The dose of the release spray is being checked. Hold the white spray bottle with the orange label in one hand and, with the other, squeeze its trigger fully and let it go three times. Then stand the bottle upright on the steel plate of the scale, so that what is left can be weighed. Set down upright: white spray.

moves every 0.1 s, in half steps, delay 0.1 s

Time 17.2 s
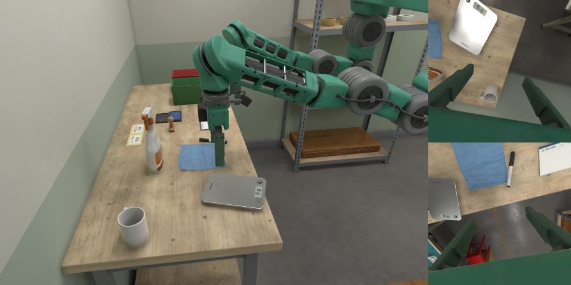C531 R514612528500600500490500599104e601582541 L495602412500600500510500401104e585565422

hold
B500500503
B500499511
B499498524
B499497537
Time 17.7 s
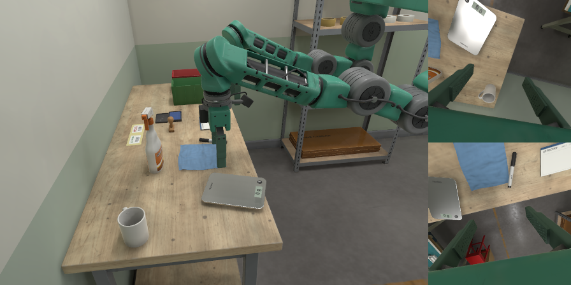C531 R513612526500600500488500599104e601582541 L496602410500600500512500401104e586565422

B498496548
B498495557
B498494566
B498493573
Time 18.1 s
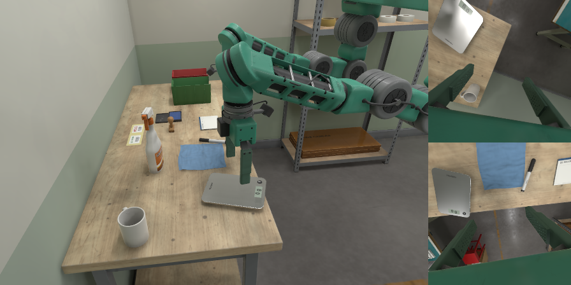C531 R510612509500600500474500597104e595582536 L509602391500600500526500403104e595565416

B498493579
B497493581
B497493584
B498493583
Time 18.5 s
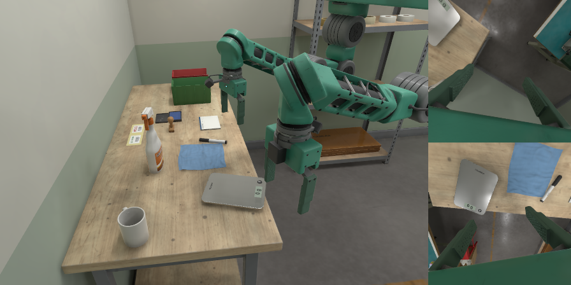C531 R509612481500600500453500588104e586582527 L535602366500600500547500412104e613565410

B498493581
B498493576
B498494570
B498494563
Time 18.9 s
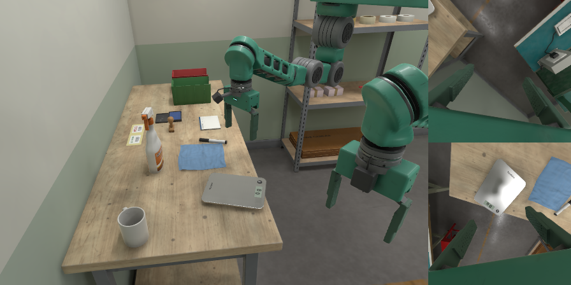C531 R515612453500600500434500575104e579582515 L565602348500600500566500425104e632565407

B498495553
B498496543
B499498533
B500499520
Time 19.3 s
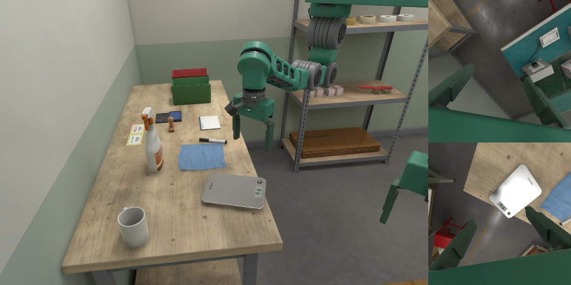C531 R522612437500600500424500565104e576582507 L587602340500600500576500435104e645565409

hold
hold
hold
hold
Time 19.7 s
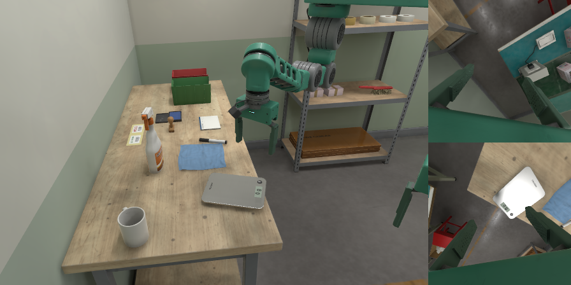C531 R523612434500600500423500563104e576582504 L590603338500600500577500437104e648565409

R498500500 L500500500
R490498509498498500500 L497500505496502499500
R476494518498496500500e494506508 L494502510491506496500
R454490536497490503500e486508512 L490504519483514490500e497510513
R434486550495486505500 L486504526478520485500
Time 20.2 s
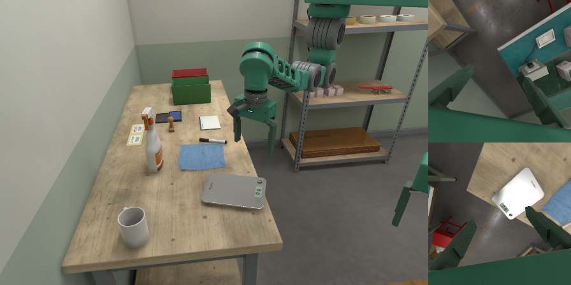C531 R521611435500600499422500563104e575583505 L590602339501600497576498435104e648566410

R420482559493484506500 L484500533471522483500
R415482565493484506500 L483502537469524483500
R414484567493482504500 L482502535471524483500
R415484565491482504500 L480502534471526483500
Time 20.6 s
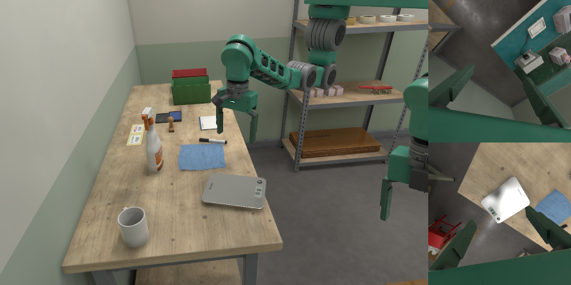C531 R507609446497600495416500555104e571583509 L587603345509597480566479428104e647571419

R415482565491484506500 L479500532470526481500
R415484565491484506460 L480502534470526481500
R413484565493482506460 L480500534471526483500
R415484563493482504460 L478500534471526485500
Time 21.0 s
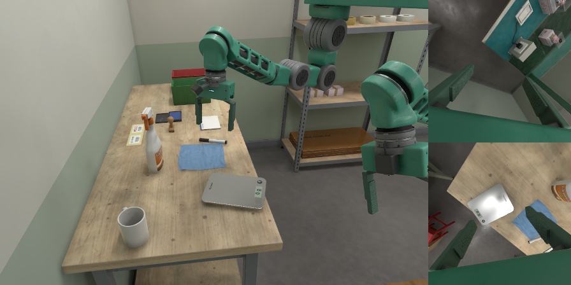C531 R491605458495599489410500545104e565583513 L583603351516590459549457424104e646577429

R417484562491484504500 L476498535471526485500
R413484565491484504460 L476498535471526483500
R413484565491484504466 L476498535471526483500
R415484563491482504500 L476498535471526483500
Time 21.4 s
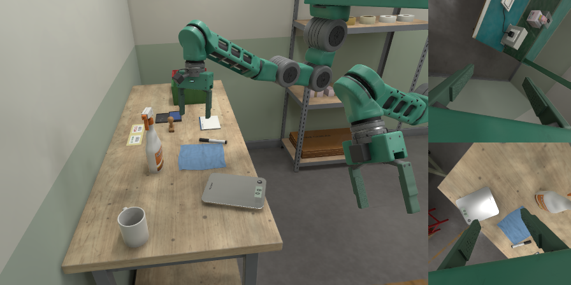C531 R474602470494598483406501534079e556580516 L579603358516578440530438427104e648583438

R415486563491482504500 L474498535471528483500
R415488565491484504500 L474498535471528485500e524522537
R415488565490484502500 L474498535471528485500
R415488563490484502500 L474496535471528485500
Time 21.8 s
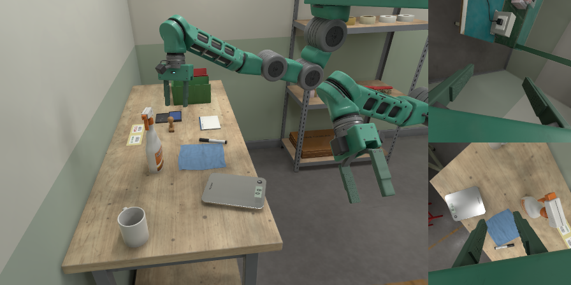C531 R458600482495597476403500522054e545575520 L574602365511564424509423437104e652589446

R413492563492482502500 L472498538473528484500
R416494560492484502500 L470496536473528484500
R423498554490486502500e439460528 L473496534474526486500e512516515
R431504546492488502500e444468524 L477498531478522487500e521516519
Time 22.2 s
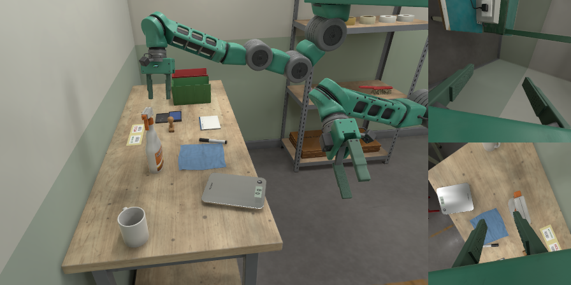C531 R441598494498595470401501511054e532565526 L569601372501548412490413452104e657593451

R450512529495490503500e459484517 L485498522483516492500e513506509
R470514512497494503500e475494508 L489498515490512494500
R488512501e492502502
Re496504499 L499500502498502499500
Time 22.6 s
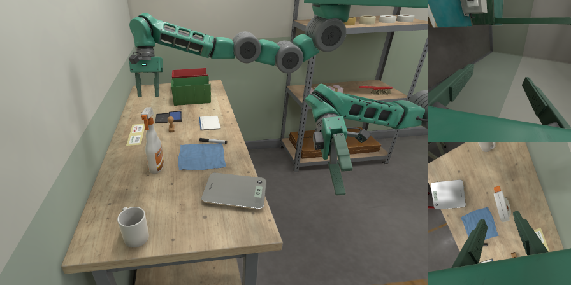C531 R431599501499594466400500504054e524561530 L565601376493537407479409465104e660595454

R498500500500500500500
hold
hold
hold
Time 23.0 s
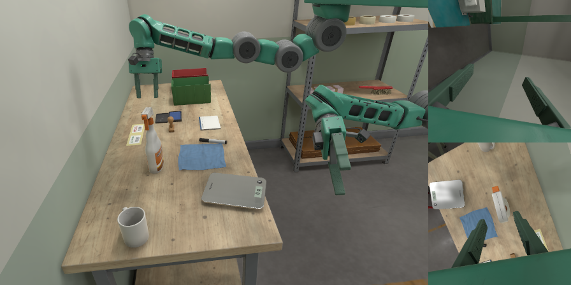C531 R431600501499594466400500504054e523560530 L565601377493536407478408466104e661595454

R499514494 L497500505498504499500
R496528491 L492500510493508496500
R496552483500498500500 L485500522485516491500
R495564479 L477498531479522489500
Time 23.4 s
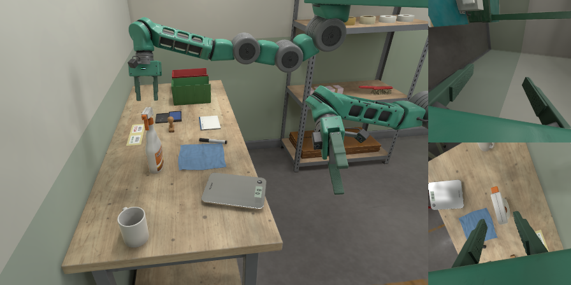C531 R430603500499594466400500504054e523562529 L564601378490534406476408469104e661596455

R495568479 L472496538476526487500
R497556480500500500460 L471496540474528486500
R497536486500500502460 L469496541474528486500
R498522490500500502460 L469500541473530484500
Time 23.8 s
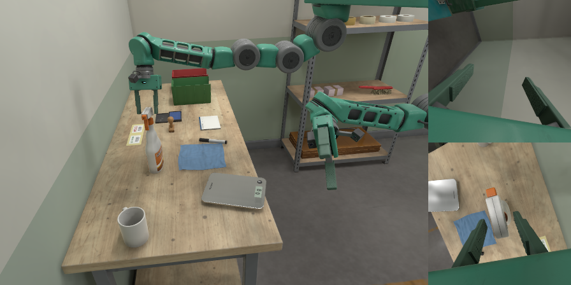C531 R429615496500594466400501503054e523567528 L559600385476520405464407489104e666599457

R499512496 L467498541474530486500
R500506498500500500460 L468500543474530486500
R500500500500500500460 L471498540476526487500
L476498535479524489500
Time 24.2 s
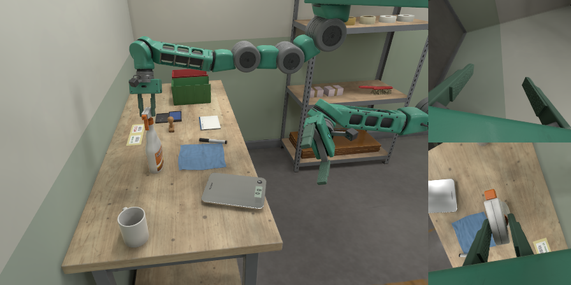C531 R429617495499594466400500503028e523569527 L552600393459507409455412513104e671602459

L482498525485518491500
L488500517490512494500
L494498508
hold
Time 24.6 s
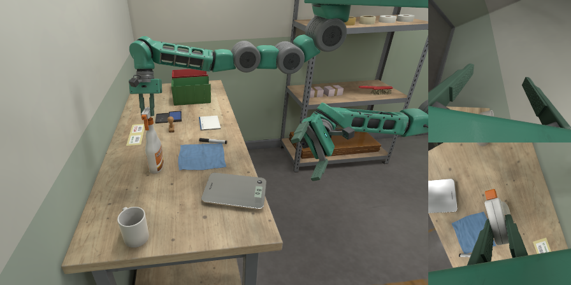C531 R429617495499594466400500503024e523569527 L549600398450501413452416526104e675604459

hold
hold
hold
hold
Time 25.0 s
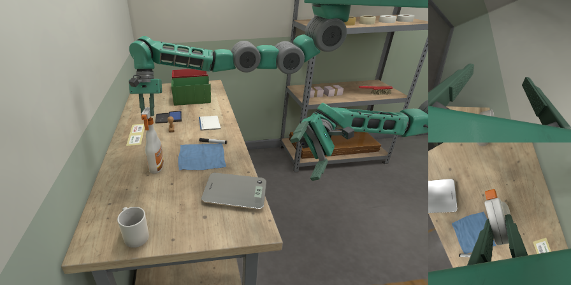C531 R429617495499594466400500503023e523568527 L549600398450501413452416526104e675604459

R499498502
hold
R499496502
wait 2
R498488500 L495500505498504499500
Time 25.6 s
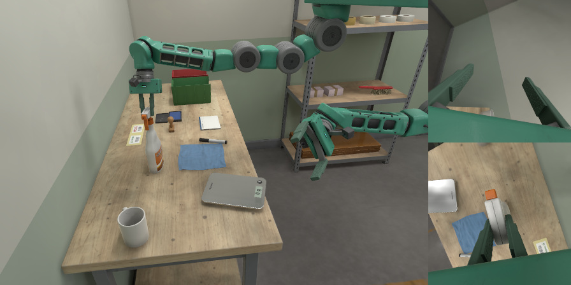C531 R429617495499594466400500503023e523568527 L549600398450501413452416526104e675604459

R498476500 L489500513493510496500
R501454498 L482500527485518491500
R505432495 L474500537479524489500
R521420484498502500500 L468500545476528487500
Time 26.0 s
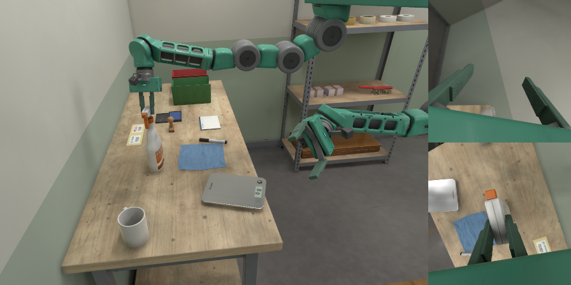C531 R430614496500594466400501503023e523567527 L548600400445499416452419533104e677604459

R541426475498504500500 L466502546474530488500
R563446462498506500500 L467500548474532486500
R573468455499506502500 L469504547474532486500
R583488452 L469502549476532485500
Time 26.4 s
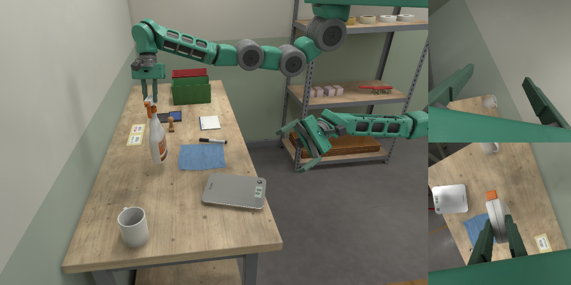C531 R436601491498594466400500505024e527568525 L542600409430492429454430554104e680606460

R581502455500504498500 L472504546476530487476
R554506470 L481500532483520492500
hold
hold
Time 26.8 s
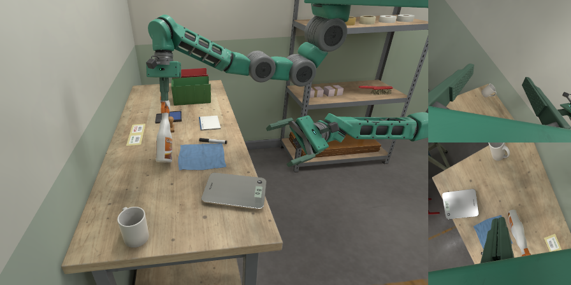C531 R450599483496594466400499508000e537578523 L536601417417489445460443572104e683606460

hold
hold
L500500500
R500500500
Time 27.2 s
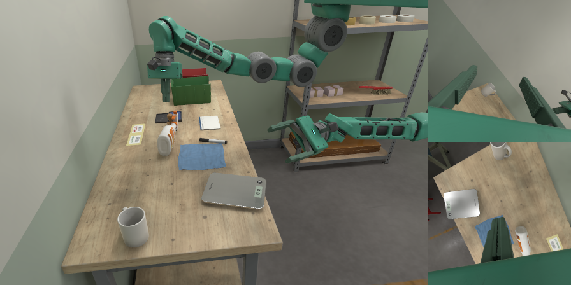C531 R451599483497594466400500508000e537578522 L536600417417488445460444572085e683606460

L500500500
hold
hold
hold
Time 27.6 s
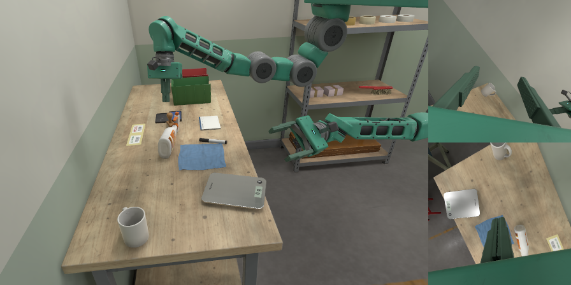C531 R451599483497594466400500508000e537578522 L536600417417488445460444572080e683606460

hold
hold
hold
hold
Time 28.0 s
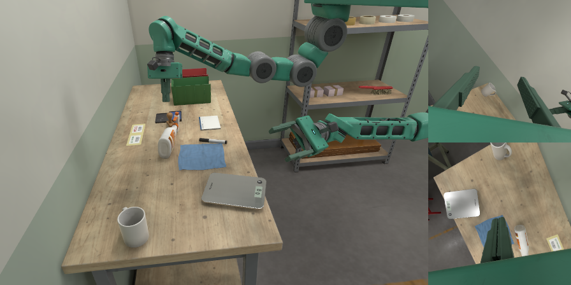C531 R451599483497594466400500508000e537578522 L536600417417488445460444572080e683606460

hold
R500504515500500500540
R498510533502500500540
R496518565502500500540
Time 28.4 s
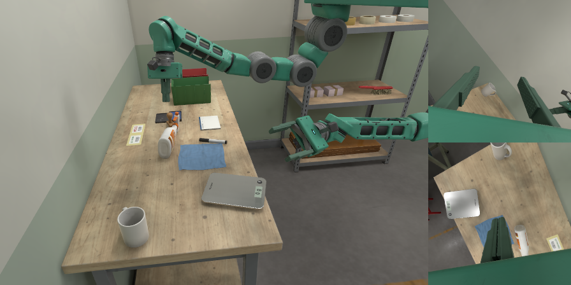C531 R451599484497594466400500508000e537578523 L536600417417488445460444572080e683606460

R494524590504500499540
R493530611504502499540
R492534617504502499540
R492536617504502501540
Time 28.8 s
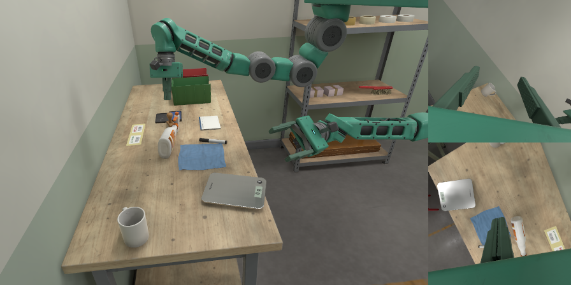C531 R449604499497595468400500508000e538580529 L536600417417488445460444572080e683606460

R492536617506500500540
R494538617506500500540
R492536615506500499538
R492540615
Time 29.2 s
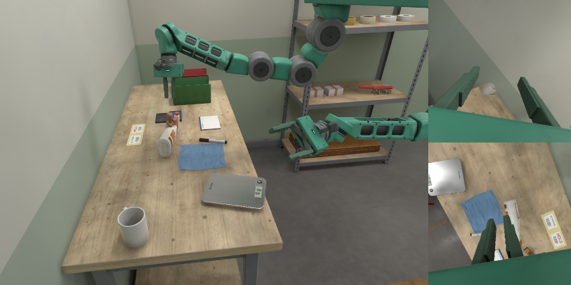C531 R448610522497596471400500509021e539581537 L536600417417489445460444572080e683606460

R492540615506502499500
R493542613
R493544613506500500500
R491548614506500500500
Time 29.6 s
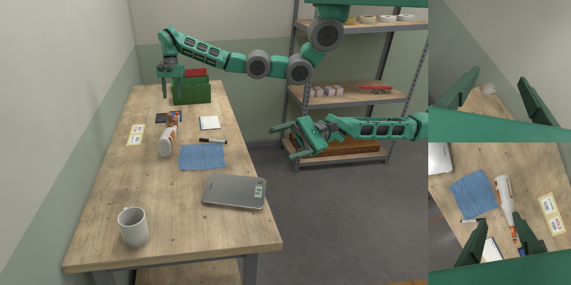C531 R447618544498596473400500510050e538582545 L536600417417488445460444572080e683606460

R491550612e488494542
R492558607504502499500e490492542
R493562603506502500500
R495568586
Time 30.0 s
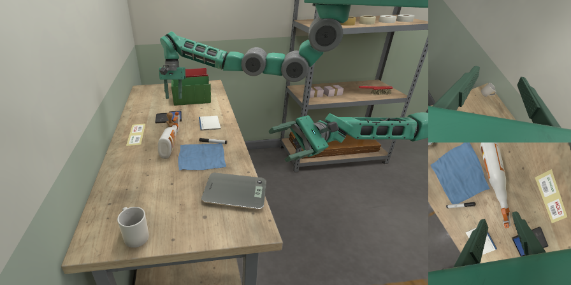C531 R445628565498597476400500510050e536581554 L536600417417488446460444572080e683606460

R493568564504500501500
R495558536
R497540513
R499520502502502501500
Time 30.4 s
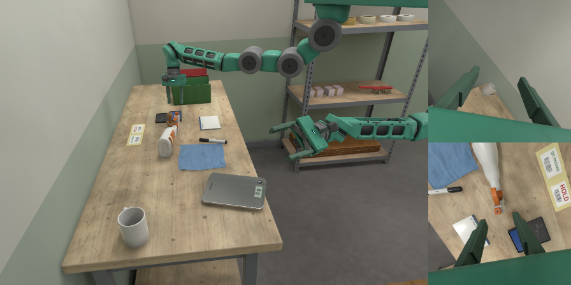C531 R444641578498598478401500510050e534581559 L536600417417489445460444572080e683606460

hold
hold
hold
R499514496
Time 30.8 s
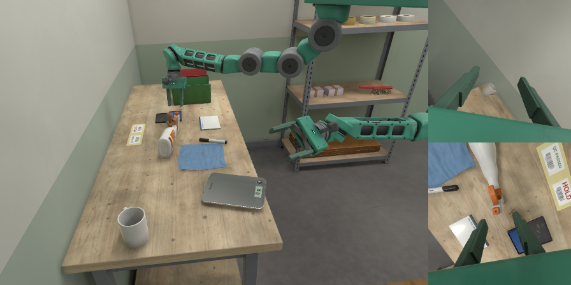C531 R444643579497598479401500511050e534583559 L536600417417488445460444572080e683606460

R499530494
R499558490
R497574486
R498586484500498500500
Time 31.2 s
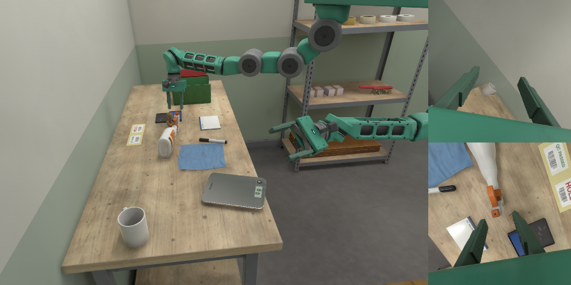C531 R443648578497598479401500511050e534584559 L536600417417488445460444572080e683606460

R496582484
R497572486
R497558488500500500472
R498542492
